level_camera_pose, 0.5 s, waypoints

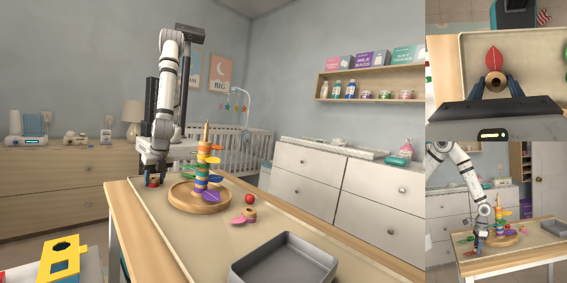R -202 298 726, -16 96 21, 80 0 61, 49. Base. Camera 320, 2 16 99, 99 -10 0
R449575431484596521580500561049 B500500500

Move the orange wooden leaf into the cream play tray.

R451571430484597521580500560062
